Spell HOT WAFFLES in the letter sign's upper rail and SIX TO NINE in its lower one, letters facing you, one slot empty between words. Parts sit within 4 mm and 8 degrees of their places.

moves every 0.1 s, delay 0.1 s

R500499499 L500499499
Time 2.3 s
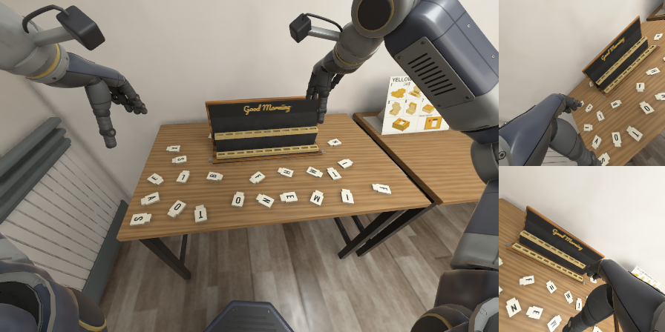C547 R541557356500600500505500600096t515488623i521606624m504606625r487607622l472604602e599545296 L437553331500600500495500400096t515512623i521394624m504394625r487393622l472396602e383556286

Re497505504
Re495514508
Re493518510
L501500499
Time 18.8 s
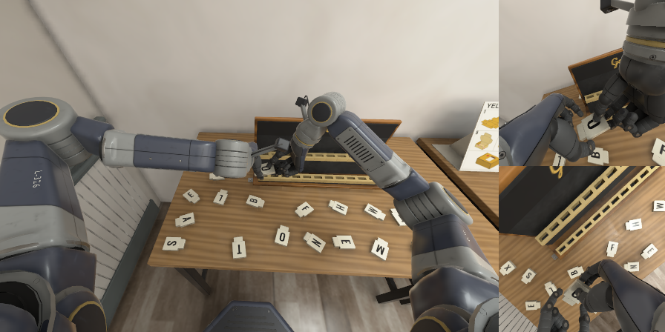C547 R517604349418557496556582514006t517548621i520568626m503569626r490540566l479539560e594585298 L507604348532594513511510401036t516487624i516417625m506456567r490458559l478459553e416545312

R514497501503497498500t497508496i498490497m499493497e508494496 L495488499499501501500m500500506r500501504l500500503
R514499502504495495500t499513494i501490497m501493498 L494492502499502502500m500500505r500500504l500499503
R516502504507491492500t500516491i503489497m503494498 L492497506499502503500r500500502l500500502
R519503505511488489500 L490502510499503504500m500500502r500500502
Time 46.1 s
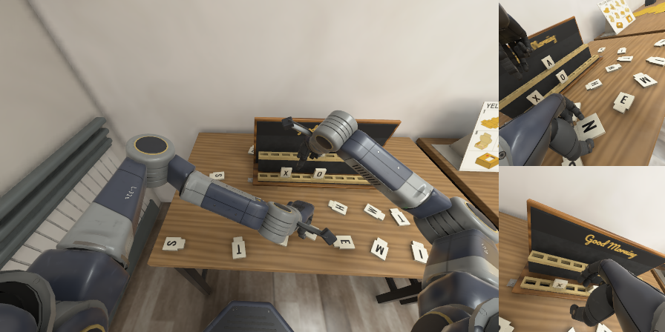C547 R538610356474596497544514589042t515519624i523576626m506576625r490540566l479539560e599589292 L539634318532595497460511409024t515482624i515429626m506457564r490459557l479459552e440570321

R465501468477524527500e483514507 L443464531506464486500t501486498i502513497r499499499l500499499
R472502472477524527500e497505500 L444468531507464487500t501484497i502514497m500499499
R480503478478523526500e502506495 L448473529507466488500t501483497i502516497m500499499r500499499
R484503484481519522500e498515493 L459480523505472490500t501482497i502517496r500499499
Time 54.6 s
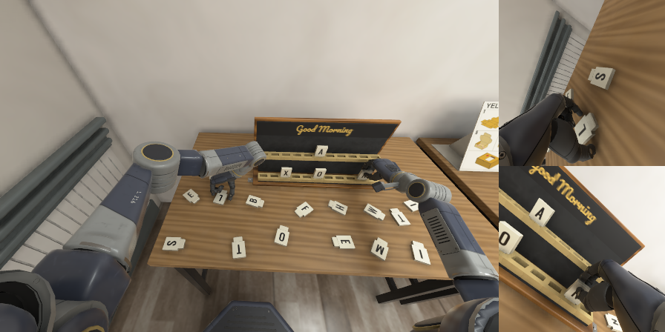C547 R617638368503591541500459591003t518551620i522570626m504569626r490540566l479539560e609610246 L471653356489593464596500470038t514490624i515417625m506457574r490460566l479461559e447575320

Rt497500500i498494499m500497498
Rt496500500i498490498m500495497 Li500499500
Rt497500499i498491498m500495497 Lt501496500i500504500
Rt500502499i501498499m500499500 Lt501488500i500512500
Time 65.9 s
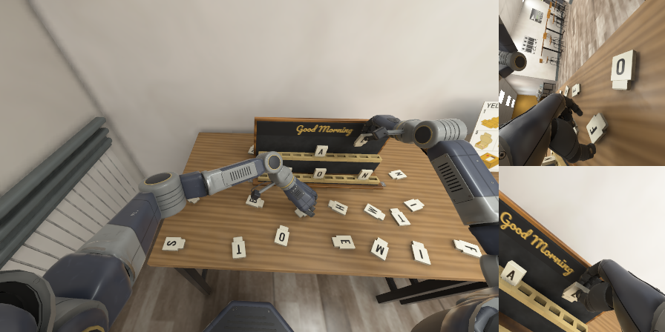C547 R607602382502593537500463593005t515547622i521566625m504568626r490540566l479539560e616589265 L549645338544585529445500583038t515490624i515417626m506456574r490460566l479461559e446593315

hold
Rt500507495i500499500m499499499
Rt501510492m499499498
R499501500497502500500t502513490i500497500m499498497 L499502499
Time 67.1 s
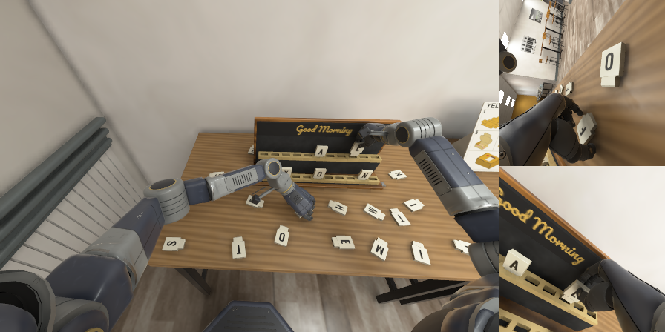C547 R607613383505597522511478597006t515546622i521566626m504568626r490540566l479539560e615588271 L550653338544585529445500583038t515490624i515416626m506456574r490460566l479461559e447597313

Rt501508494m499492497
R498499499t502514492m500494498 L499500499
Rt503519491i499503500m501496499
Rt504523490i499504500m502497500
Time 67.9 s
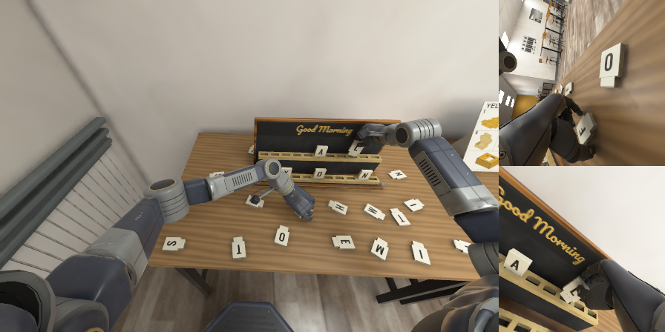C547 R606613383505597522511478597003t519555620i521575626m506571627r490540566l479539560e615588271 L550653338544585529445500583038t514490624i515417625m506456574r490460566l479461559e448597313

Li500500501
hold
hold
hold
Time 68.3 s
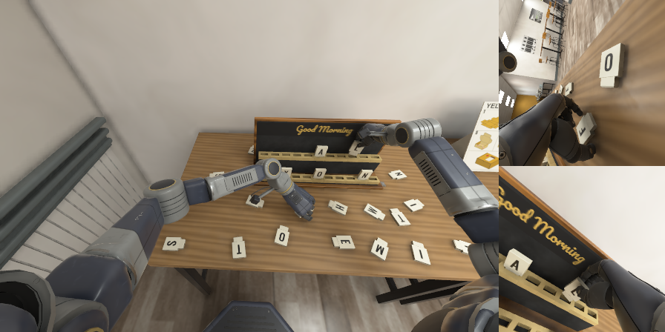C547 R606613383505597522511478597003t518553621i520574626m504570626r490540566l479539560e615588271 L550653338544585529445500583038t515490624i515417625m506456574r490460566l479461559e448597313

R502501498499485498500e503493499
R505503498498471495500
R505505499500475496500
R501509499501488498500
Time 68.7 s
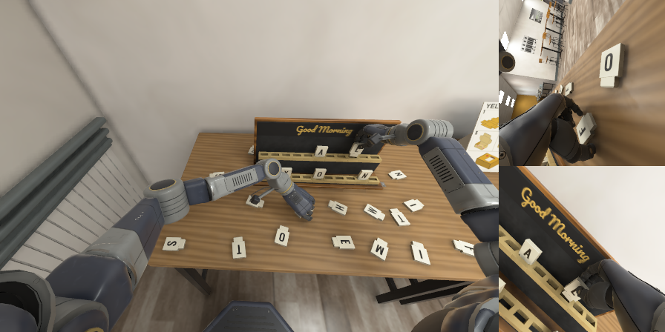C547 R608615383504598522481479596003t518553621i520574626m504570626r490540566l479539560e615587271 L549653338544585529445500583038t515490624i515417626m506456574r490460566l479461559e448597313

R499511499
R498510499
R499507499
hold
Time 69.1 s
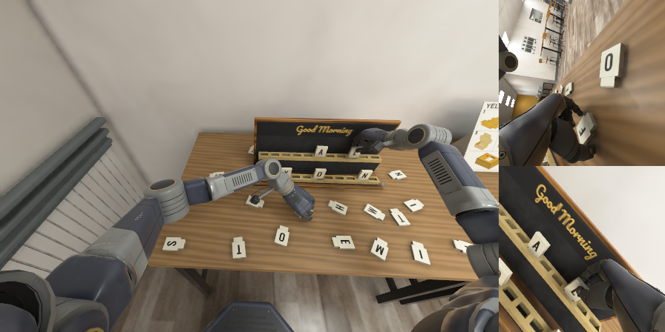C547 R608620383504597522478479595003t518553621i520574626m504570626r490540566l479539560e614589270 L550653338544585529445500583038t515490624i515417626m506456574r490460566l479461559e448597313

hold
R499500499t499508496i500493499m500498500 Lt500495500i500505500
R499499499t500502499i500498500m500499500 Lt500488500i500512500
R499498499t500499500i500501500m500501500
R499497499t500498500i500502499m500502499 Lt501497500i501504500
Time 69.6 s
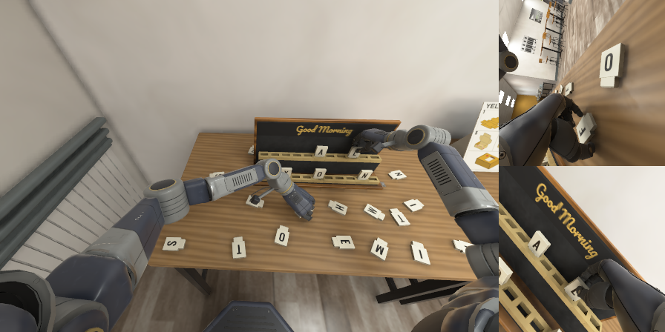C547 R608620383504597522478479595005t518553621i520575626m504571626r490540566l479539560e614589271 L550653338544585529445500583028t514483624i515424626m506456574r490460566l479461559e448597313

R499491499t500497500i500503499m500503499e503492501 Lt501491498i501510498m500500498r500500498l500500498
R499484499t499494501i500504500m500504500 Lt502484497i502516496m500500497r500500497
R499481499t498473503i501511500m501510500 Lt501484497i502517496m500500497l501500497
R497483499t498472503i502507500m502506500 Lt502483497i503517497m500500497r500500497
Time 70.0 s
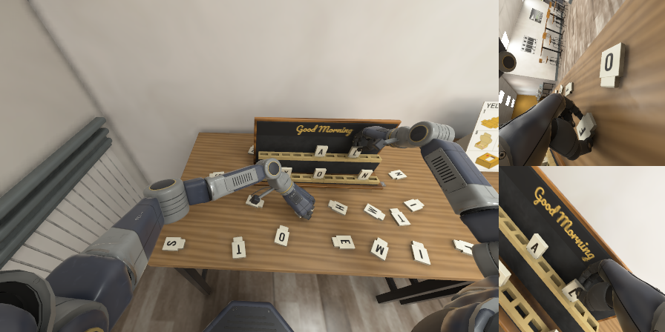C547 R608615382504597522478479595015t518547622i521579626m504575626r490540566l479539560e616586271 L550653338544585529445500583022t514479624i515427625m507456572r490460563l478461558e448597313

R491488496499501500500t498478502i502501500m502501500 Lm500500497r500500497l501499498
R484494492498501500500t499490500i502495500m501499499 L499498499m500500497l500500498
R475499488497501500500t499495500i501494500m500497500 L499492499i502517496m500500497r500500497l500500498
R466502484495501501500i501494500m500497500 L498483499501499499500e496491505
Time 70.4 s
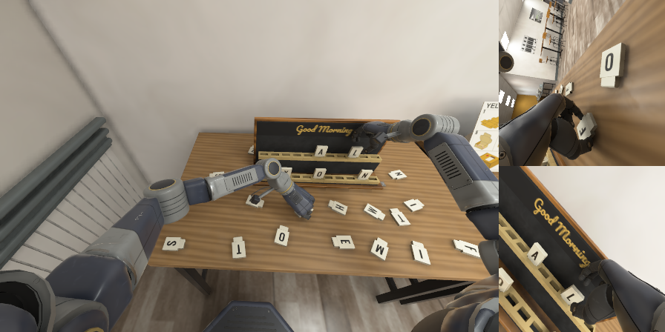C547 R603611380504598520479481596044t515521624i523581625m506578625r490540566l479539560e616584270 L549652338544585529445500583022t515479624i516427626m507456568r491460560l479460555e447596313

R457503479492502501500i500495500 L497476499501497499500t501489498i500512498m500500497r499499497l500499498
R449502476490503501500e499493507 L495475497502495499500t501493499i500507499m500500497l500499498
R444503474487504501500e496488516 L493478497503493499500
R443503474485504502500e492486523 L491481496504490499500m500499499r500498499l500499499
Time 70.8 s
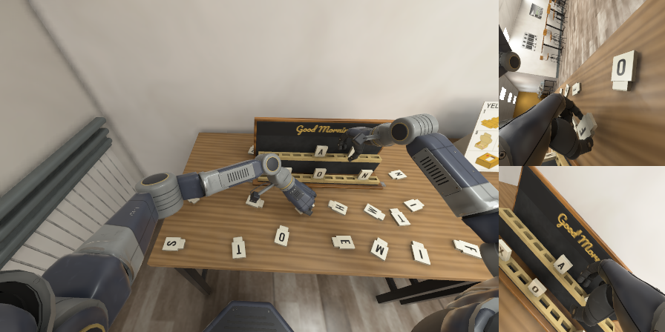C547 R583613371503600507483493598042t515519624i523576625m506576625r490540566l479539560e616582273 L548643338543584534440498580023t515479624i515427626m507456564r490459557l478459552e441592315

R444503476482505502500e487485530 L489481495505486498500
R448504477480506502500e482487534 L487480494506483498500
R452503479479506503500e477487536 L485480493506483498500
R457503482477507503500 L485481492506483498500
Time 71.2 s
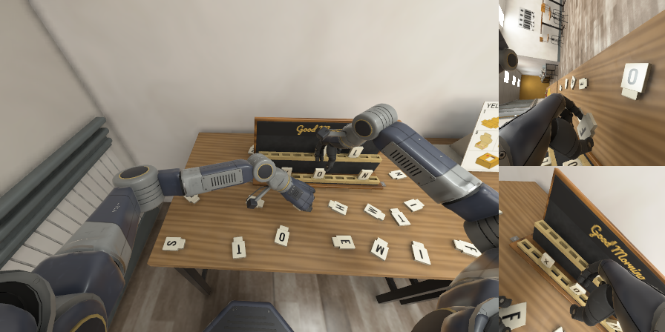C547 R559615359499598479491521597042t515519624i523576625m506576625r490540566l479539560e609576286 L543634336535579549424494564023t515480624i515427626m507455564r490458556l478458552e430584316

R462504484475508503500 L486483492506482498500i501509498
R465504486473508503500 L487485493506482498500t500490498i501510498
R471503489474507503500 L487487494506483498500t500488498i501512498m500500499
R477503491476506503500 L488488495506483498500t501486497i502513497l500500499
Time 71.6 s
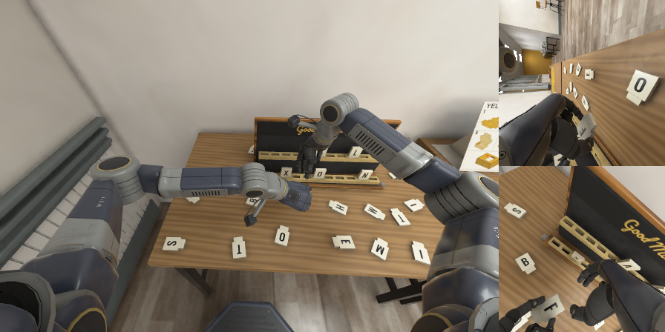C547 R543616352490582444500556583042t515519624i523576625m506576625r490540566l479539560e596574300 L537627334523573564409492542023t515480624i515427625m507455564r490458556l478458552e425583315

R483503492479506502500 L490489496505485498500t501488498i502511498r500499499
R488503492483505502500 L492492497504489498500t501486497i502513497
R491504489488504501500e488501507 L495495497503493499500t501488498i501511498
R493505486492503501500e496501503 L497497498502496500500t500493499i500507499
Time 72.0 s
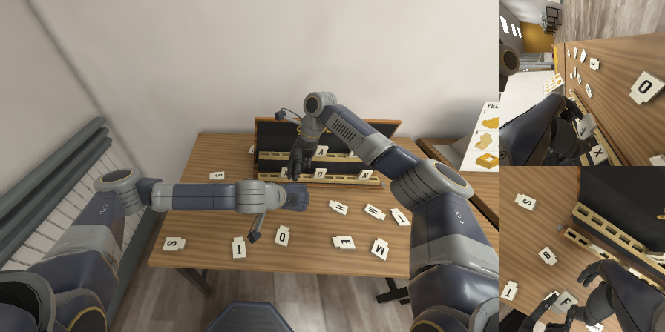C547 R536617347481561423504578562042t515519624i523576625m506576625r490540566l479539560e587575305 L532623333511568572403493522023t515479624i516428625m507455563r490457556l478458551e425590313

R495505484496501501500e504500498 L499499498501498500500
R496504484e508498496 L500499499501499500500r500500501l501500501
R497503487 Lm500500501
R498502491
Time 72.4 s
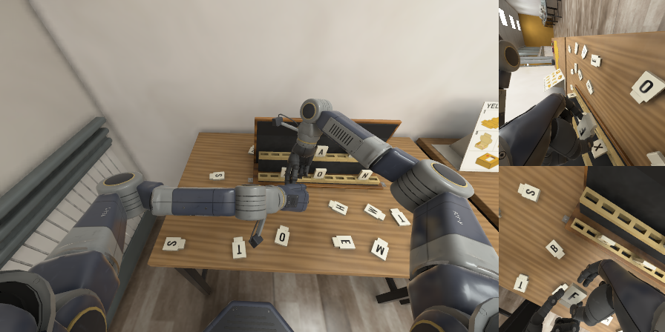C547 R533619341480557420504582557042t515519624i523576625m506576625r490540566l479539560e590575304 L532622333509567574402492519023t515480624i515427626m507455563r490457556l478458551e426590312

L499500499
hold
hold
hold
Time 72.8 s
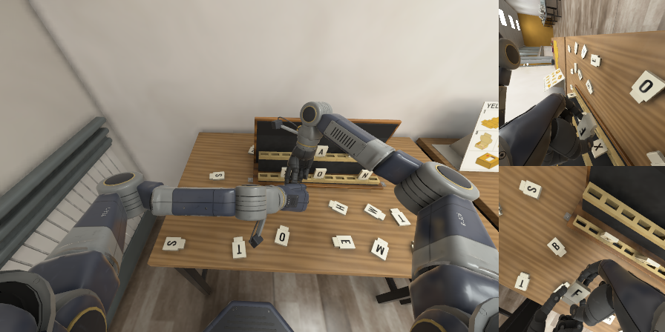C547 R533619340480557420504582558042t515519624i523576625m506576625r490540566l479539560e591575303 L531622333509567574402492519023t515480624i515427626m507455564r490457557l478458552e425590312

hold
hold
R500500498
L500500499
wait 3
Rt502514500i498490500m498492500
Rt503524498
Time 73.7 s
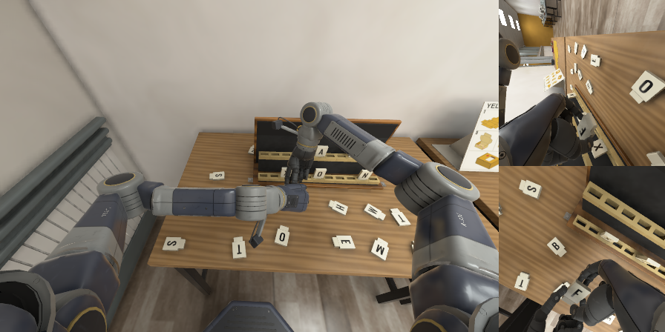C547 R533620340480557420504582558041t515519625i523575626m506575626r490540566l479539560e591575303 L532622333509567574402492519023t515480624i515427626m507455564r490457557l478458552e426590312

Rt503525497
Rt502519496i499497500
Ri499497499m500499500
Rt501509497i499496499
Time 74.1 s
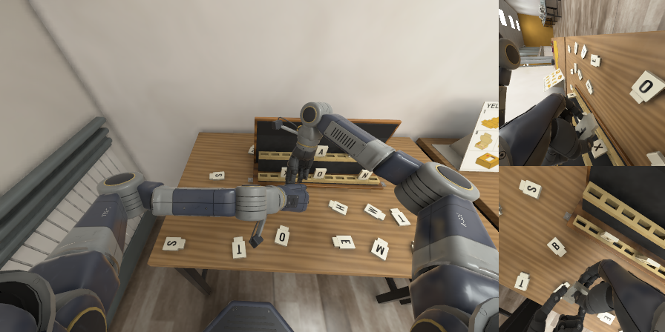C547 R533620340480557420504582558007t518546622i521567626m504568626r490540566l479539560e591575303 L532622333509567574402492519023t515480624i515427626m507455564r490457557l478458552e426590312

Rt501512494i499494498m500498499
Rt501515492i500493498
Rt501517490i500491497m500497498
Rt501518489i500489497m500495498 L500499498
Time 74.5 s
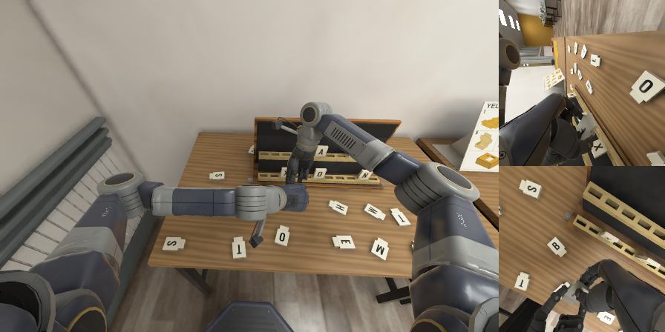C547 R533620339480557420504582557005t518549621i521569626m504569626r490540566l479539560e591576303 L532622333509567574402492519023t514480624i515427626m507455564r490457557l478458552e426590312

Rt501519489i500486497m500493498
R500499500 Lt501491498i501508498
Lt501493499i501507499
Lt500498500i500502500
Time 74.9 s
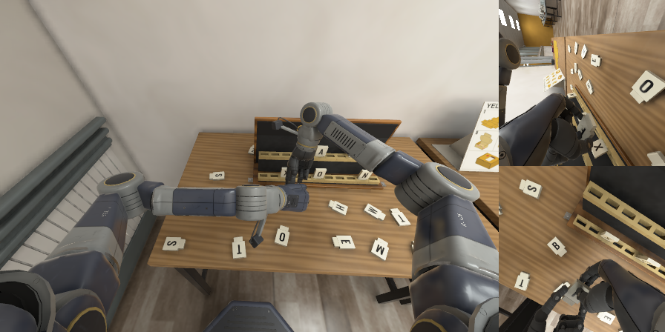C547 R533620339480557420504582557004t518550620i521568626m504569625r490540566l479539560e591576303 L532622333509567574402492519023t514480624i515427625m507455564r490457557l478458552e426590312

R500498500 L499499498t500501500i500499500
R500497500 L499498498t500502500i500498500
L499497499t500503500i500497500
R500497502 L500494498t500504500i500496500
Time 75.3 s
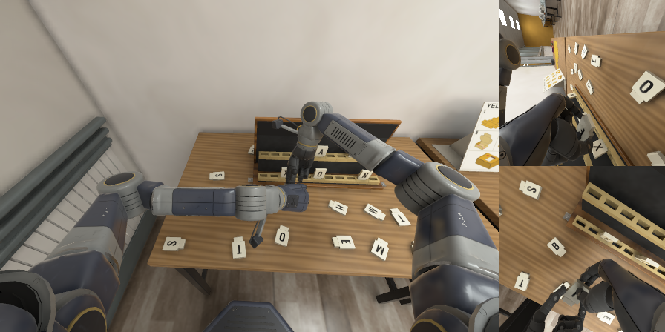C547 R533619340480557421504582558004t518550620i521569626m504569625r490540566l479539560e591575303 L532622333509567574402492519027t513482624i514424626m507455564r490457557l478458552e426590313

R501496505 L500491497t501508500i500492500m500501505r500500503l500501501
R502495509 L500488495m500501507r500502506l501502505
R503495512501500499500 L498486495500499500500t501504500m500501507r500501503
R508494511504500499500 L491489494500495499500i501499500m500500505r500503504l500501502
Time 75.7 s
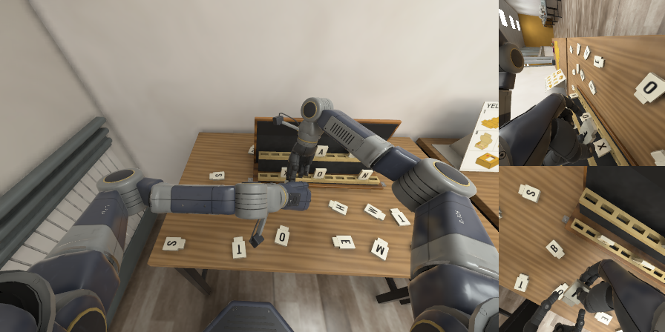C547 R534617344480558421505581558004t518550620i521569626m504569625r490540566l479539560e588573305 L531617332509567574402492519038t514489624i514417626m507457570r490458561l479460556e426588314

R513493510508499499500 L482494491499490498500m500500503r500502504l500500502
R521491511513499498500 L471500490498484498500m500500502
R528488513519499497500e524488485 L460506488497477497500l500500502e487518487
R537485516524498496500e532487478 L447510485497470496500r500499501l500500502e484524481
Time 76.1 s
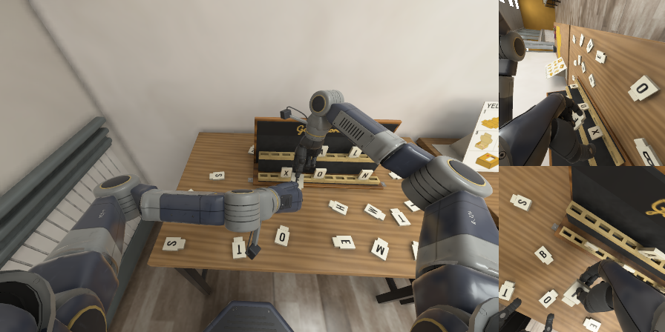C547 R544614350483573433506568573004t518550620i521569626m504569625r490540566l479539560e595570301 L518617327494569572400496495038t515490624i515417626m507457574r490460565l479460558e422594310

R543484518528497495500e535492472 L437513483497465495500e482529475
R546483519530498495500e535497467 L431516483496462495500e481529471
R547483520531498496500e533502463 L429517483496460495500e479526468
R548484520531497495500e529508461 L428519483496460495500e476521464
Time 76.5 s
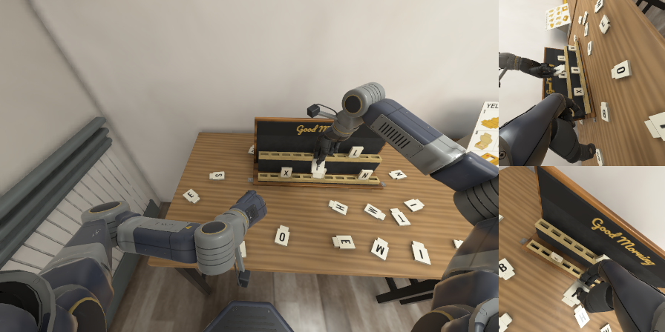C547 R565608361491596472507529595004t518550620i521569626m504569625r490540566l479539560e611568286 L488624320464575555418503443038t515490624i515417626m507457574r490459566l479460559e412606297

R547485520531497495500e525514461 L428521483495460495500e471515460
R545486519530498496500e519519462 L428522484495461495500e468508456
R542487518528498496500e514522465 L431522485496463496500e467503454
R536491517523498496500 L440522487496467496500e471498456
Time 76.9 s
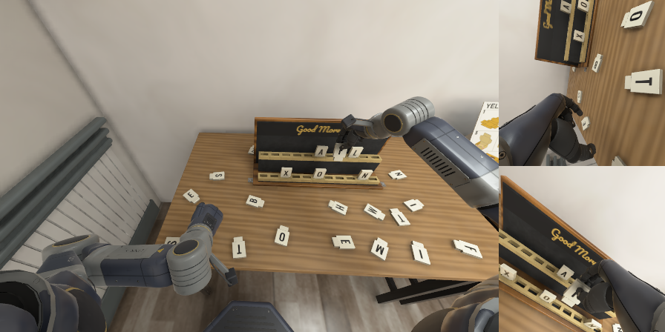C547 R586602372499599516503484599004t518550620i521569626m504569625r490540566l479539560e620575269 L456633313448582523463503407038t515490624i515417626m507457574r490459566l479460559e397610278

R528495517518499497500 L450522489496473497500e476495460
R519500518513499498500 L463521492497481498500
R511503518508499499500 L476519495499487499500
R505504513504500499500 L487514497499493500500
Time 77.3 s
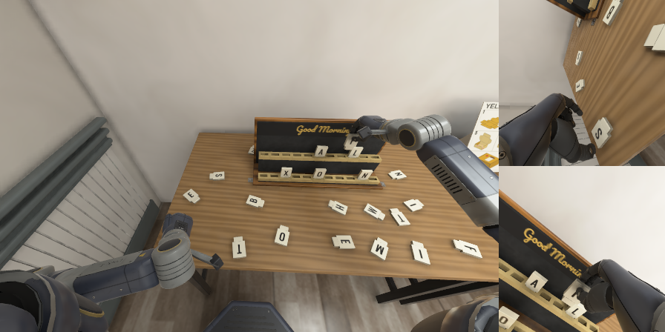C547 R595601381502593536500464593004t518550620i521569626m504569625r490540566l479539560e620582266 L439643309447585504494501400038t515490624i515417626m507457574r490459566l479460559e389607263

R501503507 L496508498
R499501502 L499503498
hold
hold
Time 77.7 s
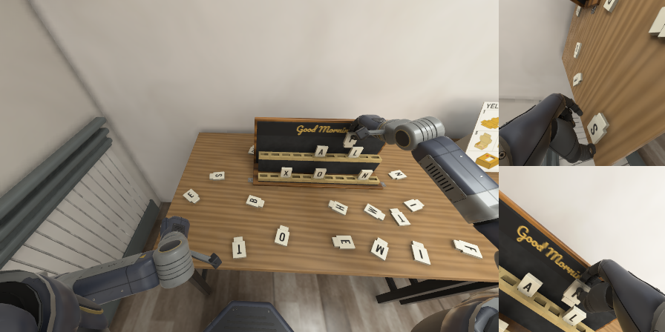C547 R596602383502593537500463593004t518550620i521569626m504569625r490540566l479539560e619582267 L438645308447585502496500400038t515490624i515417626m507457574r490459566l479460559e388607262

R500500499
hold
R500504500501500501500 L499502500
R500508500503500502500 L499505499
R500515500503500501500 L499508499500499499500
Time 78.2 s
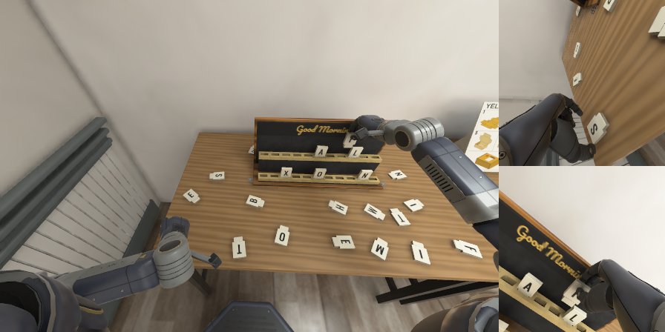C547 R596604383501592538501462592004t518550620i521569626m504569625r490540566l479539560e619585266 L438646308447585502496500400038t515490624i515417626m507457574r490459566l479460559e388607262

R500521500502500501500 L499510499
R500523500e496513497 L499510499
R500522500501500500500e497511497 L500509499
R500518499e497509498 L500508499
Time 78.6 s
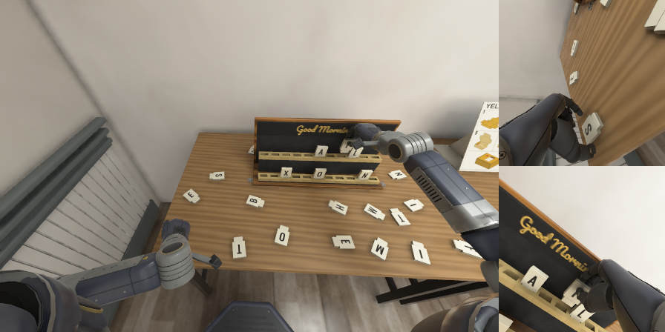C547 R596613384500591541501459591004t518550620i521569626m504569625r490540566l479539560e617591264 L438650308447585501497500400038t515490624i515417626m507457574r490459566l479460559e388607261

R500515499 L500507499
R499512499 L499505499
R499509499
R499505499 L500501499
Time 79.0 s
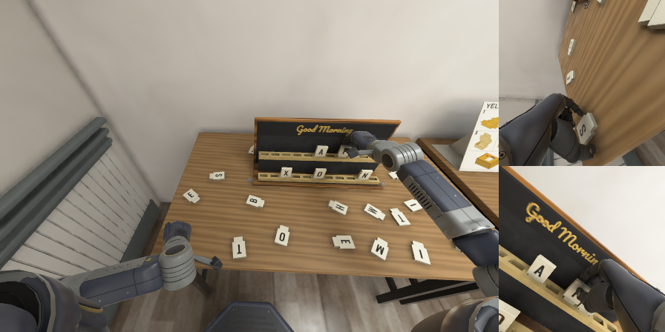C547 R596620384500591541501459591004t518550620i521569626m504569625r490540566l479539560e616594264 L438653308447585501497500400038t515490624i515417626m507457574r490459566l479460559e388607261

hold
hold
Rt498501500i500498499m500498500 Lt500496500i500504500
R499499499t499500500i500499500m500499500 Lt500488500i500512500
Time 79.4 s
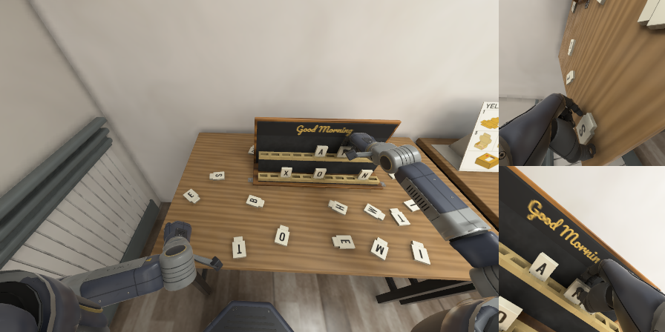C547 R596621384500591541501459591004t518550620i521569626m504570626r490540566l479539560e615594264 L438653308447585502497500400037t514489624i515417625m507457574r490459566l479460559e388607261

R500498499t500499500i500501500m500501500
R500497499t500499500i500501500m500502500 Lt501497500i501503500
R500491499t500498500i500502500m500503500 L499500499500500500500t502490498i502510498m500500498r500500498l500500499
R499484499t500496500i499504500m500504500 Lt502484497i502516497m500500497r500500497l501500497
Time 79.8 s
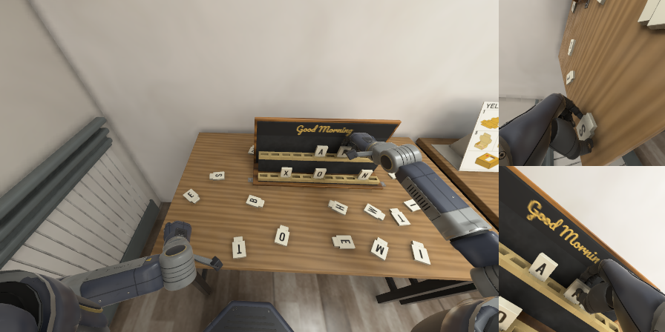C547 R596619384500591541501459591009t518548621i521572626m504572626r490540566l479539560e616593264 L438653308447585502497500400024t514480624i515425625m507457573r490459565l478460559e388607261

R498482499t499477502i501509499m501510499 Lt502484496i502517496m500500497
R497483498t498475503i502506499m502507499 Lt501484496i502518496m500500497r500500497l501499498
R489488496499500500500t498480503i502500500m502502500 Lt501489498i502512498m500500497r500500497l500500498
R479495492498499500500t499490502i501497500m501496500e500497504 L500498499t501494499i501507499m500500497l500500498
